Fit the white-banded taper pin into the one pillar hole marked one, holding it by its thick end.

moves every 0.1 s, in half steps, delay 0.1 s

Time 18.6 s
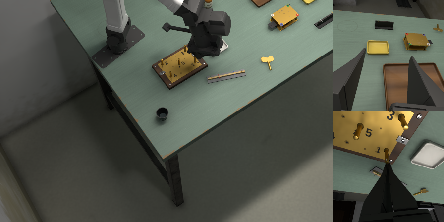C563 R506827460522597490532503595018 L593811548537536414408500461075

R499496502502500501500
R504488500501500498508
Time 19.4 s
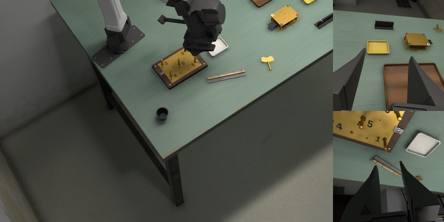C563 R505813460531594486532503595038 L593811548537536414408500461075

R489466506
hold
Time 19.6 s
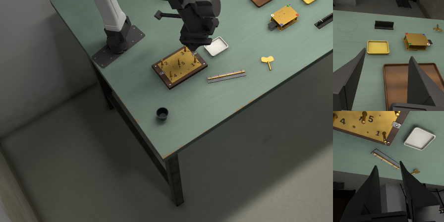C563 R504809461534593485532503595038 L593811547537536414408500461075

hold
hold
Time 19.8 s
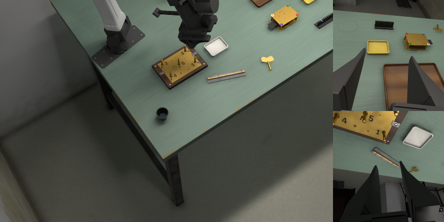C563 R504808461534593485532503595038 L593811547537536414408500461075

hold
hold
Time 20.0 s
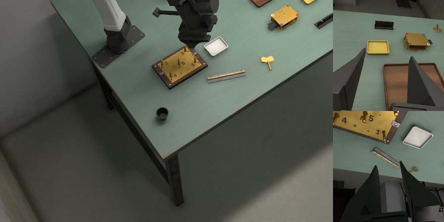C563 R504808461534593485532503595038 L593811547537536414408500461075

hold
hold
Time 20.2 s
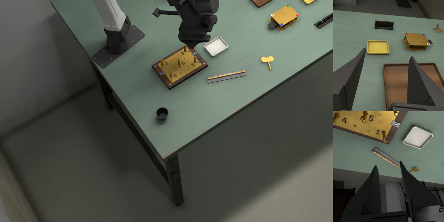C563 R504808461534593485532503595038 L593811547537536414408500461075

hold
hold
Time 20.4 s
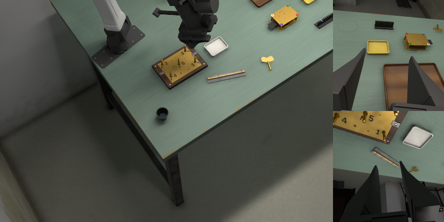C563 R504808461534593485532503595038 L593811547537536414408500461075

hold
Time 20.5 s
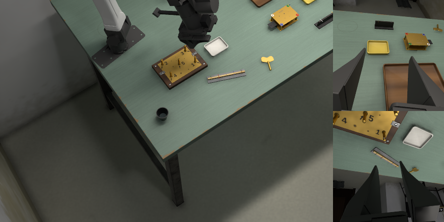C563 R504808461534593485532503595038 L593811547537536414408500461075

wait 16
R498496499
done
